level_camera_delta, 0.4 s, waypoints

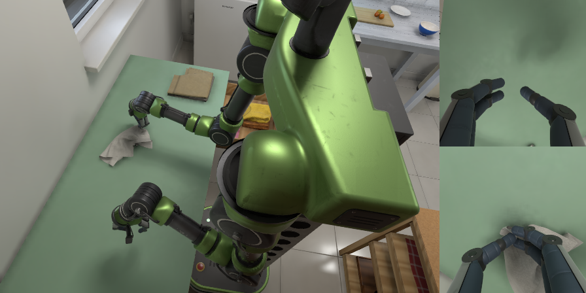R -294 1013 821, -6 100 6, 71 8 -70, 0, tips 0 -4 141, 12 7 144, -12 6 144. L -213 926 285, 0 100 0, -99 0 -17, 25, tips 0 21 144, 12 -21 146, -12 -21 146. Base. Camera 1190, 8 82 57, 100 -9 0

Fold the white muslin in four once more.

R492501542500507500500t500511495i500490495m500489495 L487499584501507500501t500502502i500499501m500499501 B500500500
